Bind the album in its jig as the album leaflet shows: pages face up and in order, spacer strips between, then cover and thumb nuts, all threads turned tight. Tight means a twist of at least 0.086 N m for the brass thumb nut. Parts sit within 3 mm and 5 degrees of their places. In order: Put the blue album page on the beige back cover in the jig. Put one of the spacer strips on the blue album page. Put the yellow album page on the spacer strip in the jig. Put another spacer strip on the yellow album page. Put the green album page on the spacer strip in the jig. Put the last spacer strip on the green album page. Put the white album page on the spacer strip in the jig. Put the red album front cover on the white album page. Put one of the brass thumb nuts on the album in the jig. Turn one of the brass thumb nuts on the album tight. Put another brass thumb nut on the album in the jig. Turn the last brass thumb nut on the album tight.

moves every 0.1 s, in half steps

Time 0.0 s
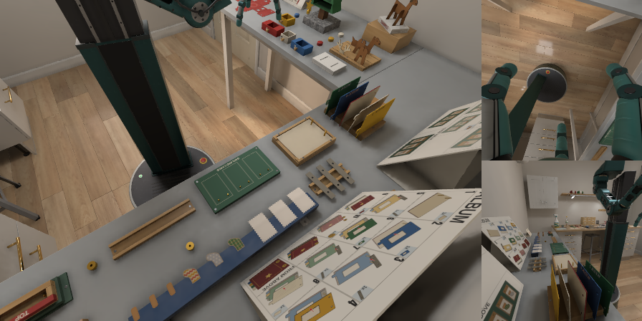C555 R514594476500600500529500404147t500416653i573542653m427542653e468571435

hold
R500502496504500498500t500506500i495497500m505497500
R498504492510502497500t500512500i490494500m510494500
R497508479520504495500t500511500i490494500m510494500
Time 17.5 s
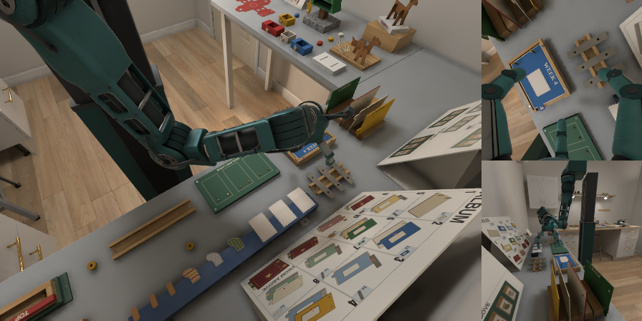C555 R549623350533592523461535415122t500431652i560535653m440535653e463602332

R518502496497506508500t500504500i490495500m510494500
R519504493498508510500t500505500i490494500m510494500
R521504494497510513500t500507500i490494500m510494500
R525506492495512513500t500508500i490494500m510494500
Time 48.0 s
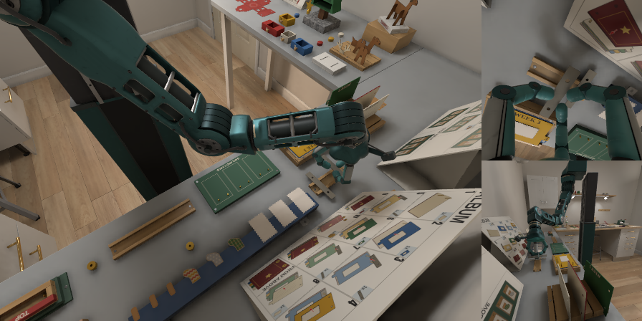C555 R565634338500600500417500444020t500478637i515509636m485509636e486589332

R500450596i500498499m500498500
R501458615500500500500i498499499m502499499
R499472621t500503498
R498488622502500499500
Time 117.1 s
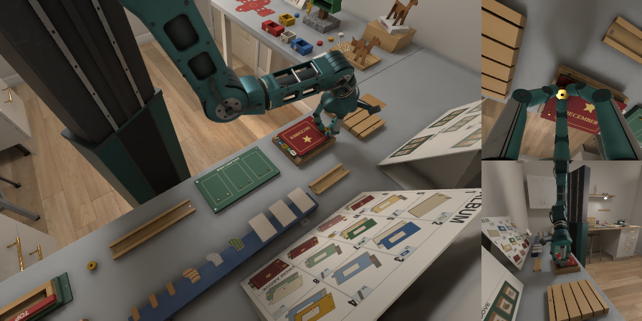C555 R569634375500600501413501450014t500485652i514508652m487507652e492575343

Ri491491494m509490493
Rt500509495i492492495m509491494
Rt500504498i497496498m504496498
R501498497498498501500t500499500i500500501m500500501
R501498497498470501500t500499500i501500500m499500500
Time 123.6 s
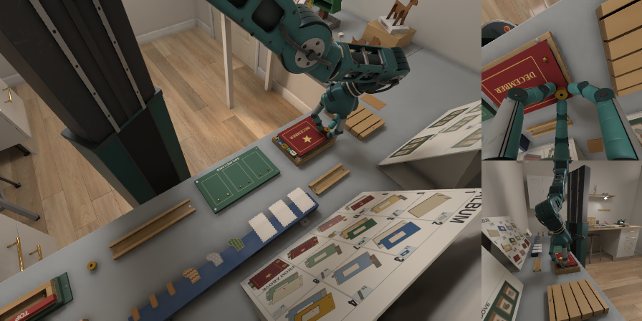C555 R569634374500600500594500466024t500480653i518510653m482510653e527552351

Rt500502500i498499500m502499500
Rt500505500i495497500m505497500
Rt500505500
Rt500505500i495497500m505497500
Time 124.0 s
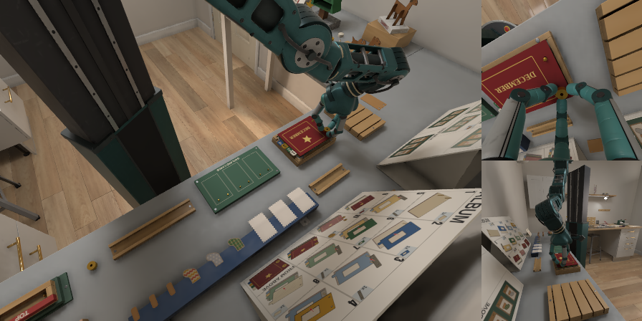C555 R569634374500600500594500466018t500483653i515509653m485509653e527552351

R500500500t500502499i498499499m502499499
Rt500505497i494496496m507496496
Rt500509495i489494493m512493493
Rt500511495i487492492m514492492
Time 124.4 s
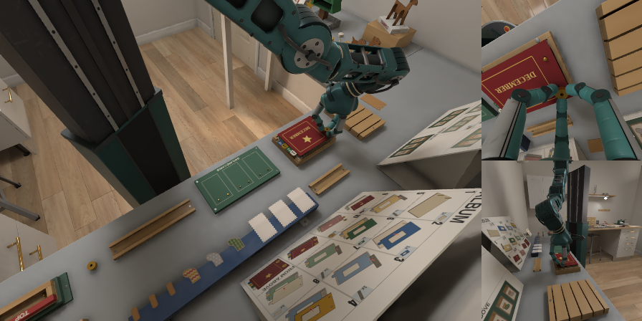C555 R569634374500600500594500466015t500484652i514508653m486508653e527552351

Rt500508497i490494495m510494495
R500500500500530500500t500507497i491495495m509495495
R500500500499572498500
R502500499499598498500
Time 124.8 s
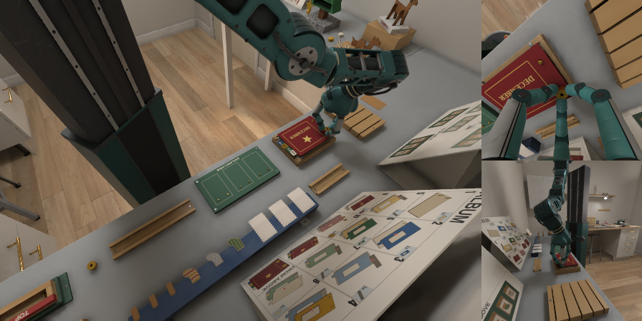C555 R569634374500600500583500445014t500485652i514508652m487508652e523556349

R500500500500604500500t500508496i489494494m510494494
R502500499500604500500t500509496i488493494m512493494
R500500500500606500500t500510495i487493493m512493493
R500500500499606498500
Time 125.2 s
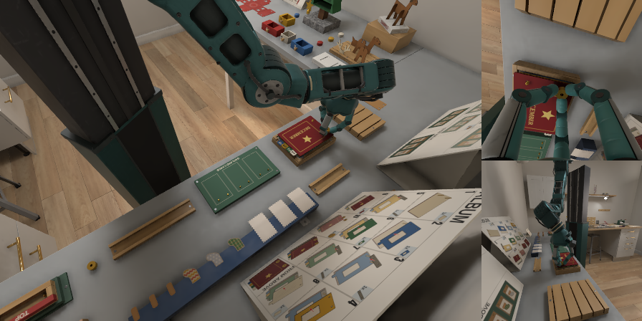C555 R569634374499600499523499403014t500485652i513508652m487508652e510567344

R500500500501606497500
R499500498501604497500
R499500498499604498500
R499500498500606500500
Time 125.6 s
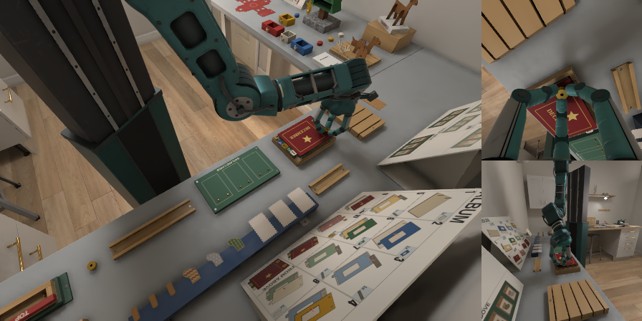C555 R569634374500600500450500413014t500485652i513508652m487507652e497573342

R499500498500604500500
R500500500499576498500
R500500500499534498500
Rt500509496i488493494m512493494
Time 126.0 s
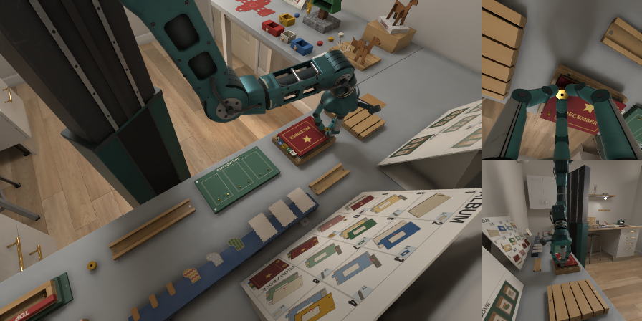C555 R569634374500600500413500450013t500485652i514508652m487508652e492575343

Rt500506497i491495496m509495496
Ri492495496m508496496
Rt500503499i496498498m504498498
R499500498500498500500t500501500i500500499m500500499
R499500498500470500500t500499500i501500500m499500500
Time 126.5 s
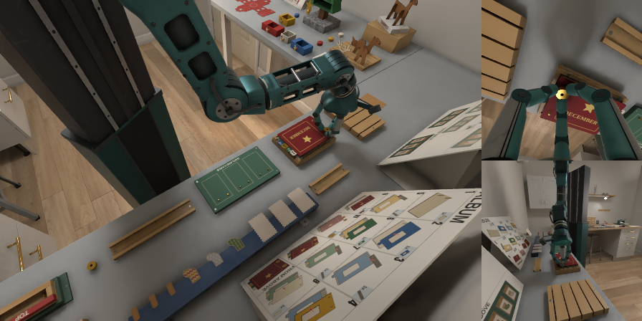C555 R569634374500600500415500448016t500484653i515508652m486508653e491575343

R499500498500430500500t500498500i501501500m499501500
R500500500501404502500i502501500m499501500
R502500499501396502500t500498500i502501500m498501500
R503500501500394500500i502501500
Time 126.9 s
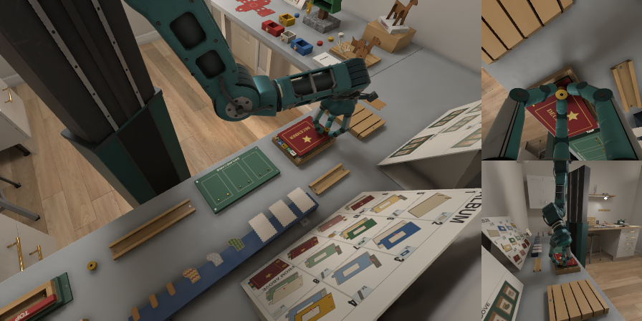C555 R569634374500600499457499410020t500482653i516509653m484509653e497573342

R503500501502394499500
R502498499501394502500m499501500
R502498499501394502500t500499500
R500498500501396502500
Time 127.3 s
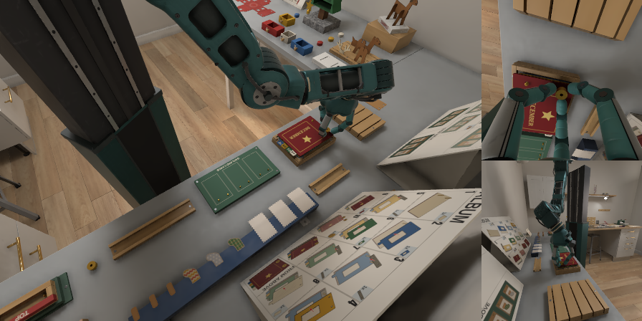C555 R569634374500600499531499405023t500481653i517510653m483510653e510566344

R500500500501396502500
R501498502500394500500
R501498502500396500500
R500498500499424503500
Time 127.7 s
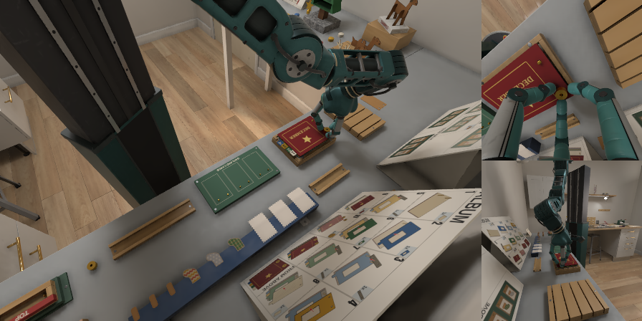C555 R569634374501600500591500459023t500480653i518510653m483510653e524555350

R498498501499466503500
hold
hold
Rt500502500i499499500m501499500
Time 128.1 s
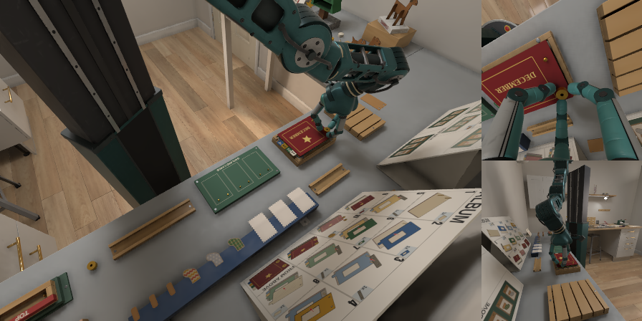C555 R569634374500600500594500466023t500480653i517510653m483510653e527552352

Rt500506500i495497500m505497500
hold
Rt500506500i495497500m505497500
Rt500502499i498499499m503498499
Rt500506497i493496496m508496496
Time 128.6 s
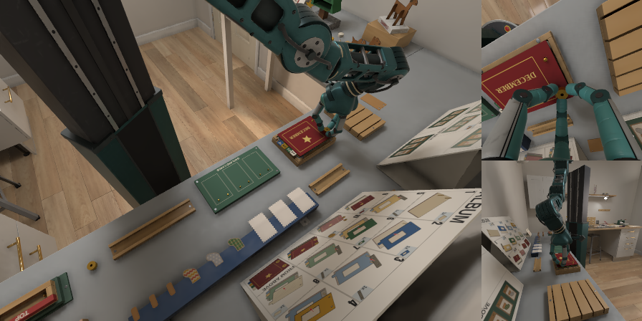C555 R569634374500600500594500466016t500484653i514508653m486508654e527552352

Rt500509495i489493493m512493493
Rt500511495i487493493m513492492
Rt500510495
R502500499499530498500
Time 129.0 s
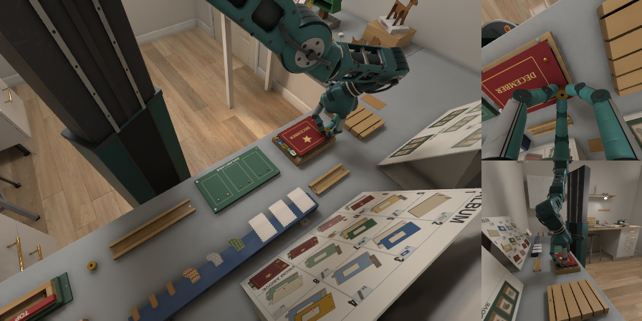C555 R569634374500600500593500464014t500485653i514508652m487508653e527552352

R502500499499570498500i488493493
R502500499501596497500
R501500497502604499500
R501500497502608499500
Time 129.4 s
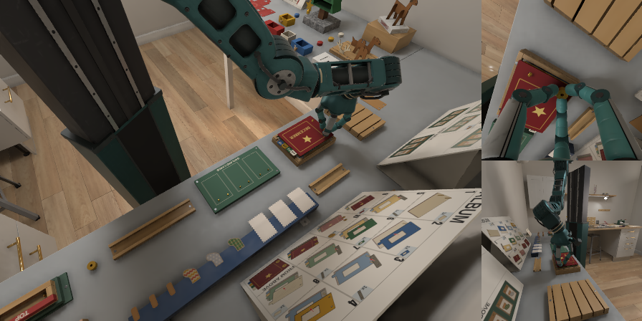C555 R569634374500600500550500414014t500485652i513508652m487508652e516562346

R499500498500606500500
R499500498499606498500
R499500498499606498500
R499500498499606498500
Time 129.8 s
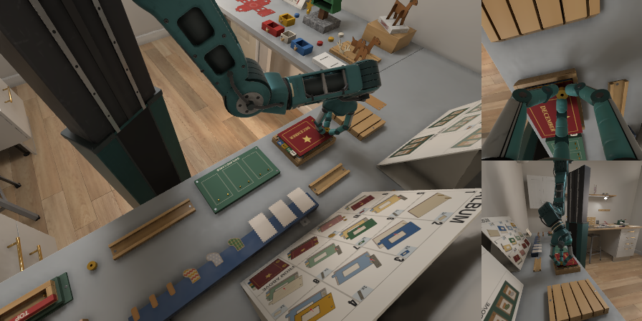C555 R569634374499600499477499403014t500485652i513508652m487508652e503571342

R499500498499606498500
R499500498499606498500
R500500500499604498500
R500500500500576496500
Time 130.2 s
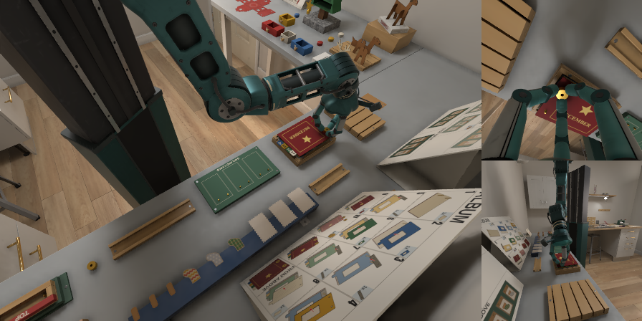C555 R569634374499600500417499444014t500485652i513508652m487508653e493575343

R500500500498534496500
hold
hold
Rt500509496i489494494m511493494
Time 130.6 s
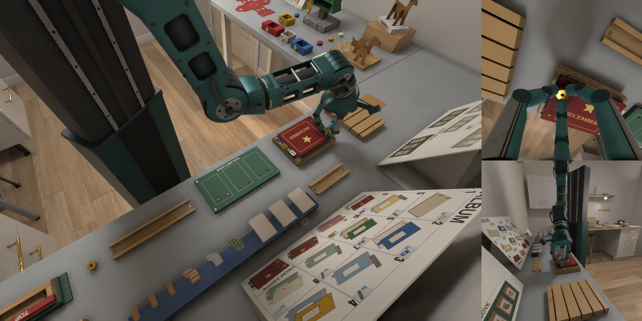C555 R569634374500600500413500450014t500485652i513508652m487508652e491575343

R500500500500492500500t500504498i495497497m505497497
R499500498500458500500t500499500i501500500m499500500
R499500498501422502500
R499500498501402502500t500498500i501501500m499501500
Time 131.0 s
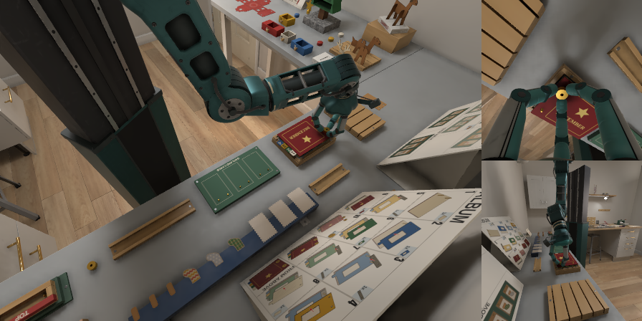C555 R569634374500600499437500422017t500483653i515509653m485508653e493574342

R502500499501396502500t500498500i502501500m498501500
R502500499500396500500t500497500i503502500m497502500
R503500501502396499500
R500500500501396502500i501501500
